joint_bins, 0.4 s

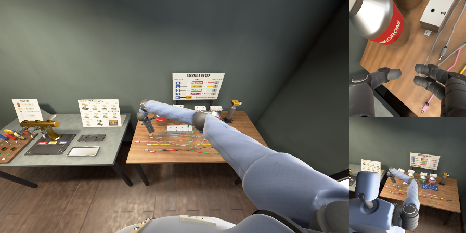R joints 62 1 -81 62 -70 -51 -61, 899 168 121, 42 -8 -91, -87 -34 -37, 27, tips 0 -26 159, 15 24 160, -15 24 160. Torso joints 931. Base. Camera 141 -8 971, 71 -5 -70, -8 -100 0

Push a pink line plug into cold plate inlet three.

124 98 154 86 97 142 166 46 128 128 128 128 128 128 128 128 128 128 128 128 128
